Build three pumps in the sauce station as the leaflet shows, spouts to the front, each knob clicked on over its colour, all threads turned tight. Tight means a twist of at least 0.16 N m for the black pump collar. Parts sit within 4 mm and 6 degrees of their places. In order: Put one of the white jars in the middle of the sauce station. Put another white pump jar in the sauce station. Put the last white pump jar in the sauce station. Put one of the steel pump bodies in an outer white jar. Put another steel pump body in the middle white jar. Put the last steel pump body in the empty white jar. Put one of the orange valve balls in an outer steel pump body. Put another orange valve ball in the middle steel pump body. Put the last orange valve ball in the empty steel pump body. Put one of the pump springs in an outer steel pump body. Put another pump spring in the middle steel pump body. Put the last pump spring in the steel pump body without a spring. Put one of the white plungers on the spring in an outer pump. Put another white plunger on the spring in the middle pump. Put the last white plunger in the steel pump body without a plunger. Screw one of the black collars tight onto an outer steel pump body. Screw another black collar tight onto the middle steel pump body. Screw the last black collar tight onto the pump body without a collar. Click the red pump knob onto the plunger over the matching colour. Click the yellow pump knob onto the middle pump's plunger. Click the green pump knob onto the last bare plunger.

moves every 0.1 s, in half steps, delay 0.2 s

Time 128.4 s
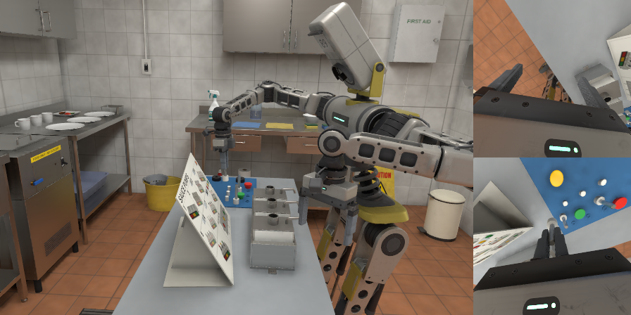C517 R491613572508600497533500594011e533539626 L552601423500600500433500574110e620553398

R540474378497500495500e466484422
R544478377497500495500
R548482378499498494500
R551486382499498494500
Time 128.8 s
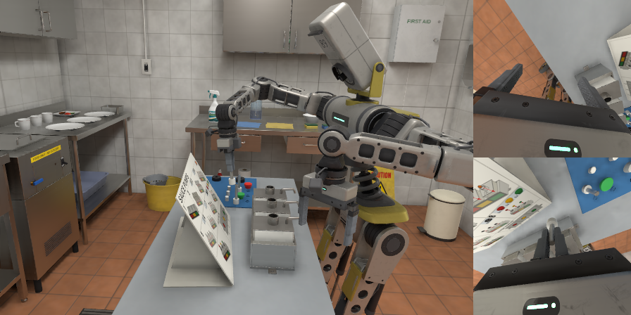C517 R498606545512599496532500595011e525535609 L552601423500600500433500574110e620553398

R557490382497500495500
R559492384497500495500
R561494383497500495500
R560494386497500495500
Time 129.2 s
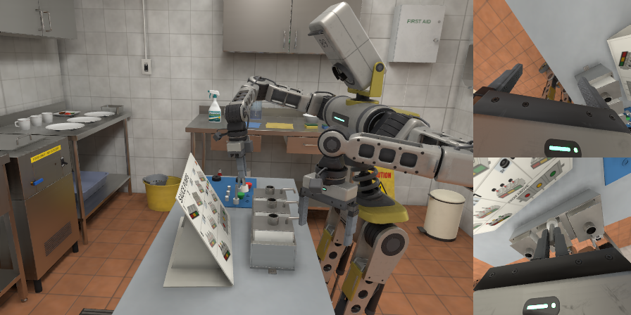C517 R509603519516599495532500595011e520534590 L552601423500600500433500574110e620553398

R557496392497498497500
R551498402497498497500
R539506427
R523514458498500498500
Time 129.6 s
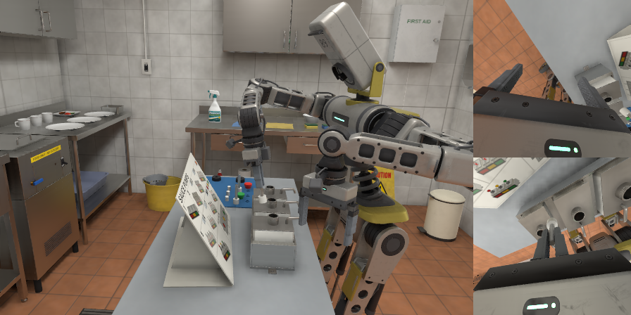C517 R522602494520598494531500595011e521535568 L552601423500600500433500574110e620553398

R508510482
hold
R500500500
hold
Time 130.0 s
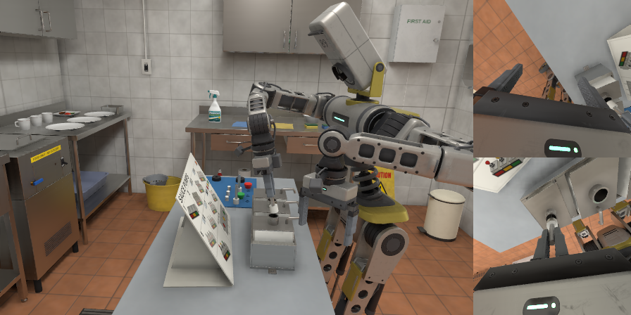C517 R528604483521598493531500595011e523538558 L552601423500600500433500574110e620553398

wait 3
R500502500
R498506500
R496510501
R498510500
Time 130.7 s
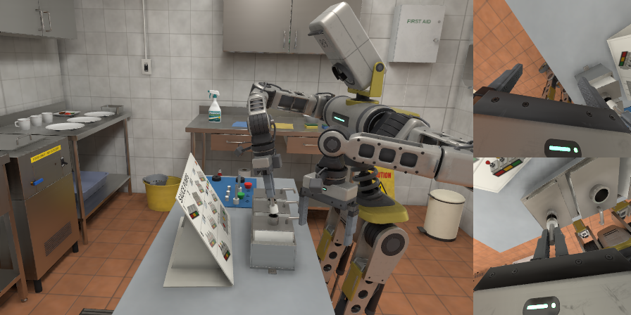C517 R528604483521598493531500595011e523538558 L552601423500600500433500574110e620553398

R498510500
R498508500
R498506500
R498506500
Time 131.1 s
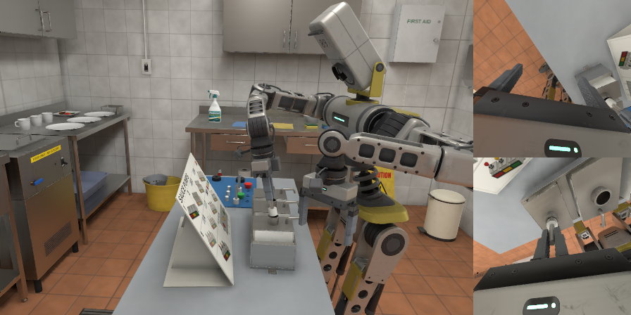C517 R528607483521598493531500595011e523539558 L552601423500600500433500574110e620553398

R500506500502500502500
R502506500504500507500
R504506499503500514500
R504506499504500516500
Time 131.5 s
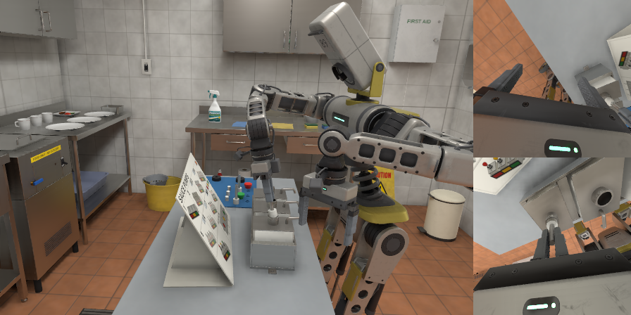C517 R528608483520598494531500595011e523540557 L552601423500600500433500574110e620553398

R506504499505500513500e511478485
R506504499505500513500
R506506499505500513500
R506506499505500513500
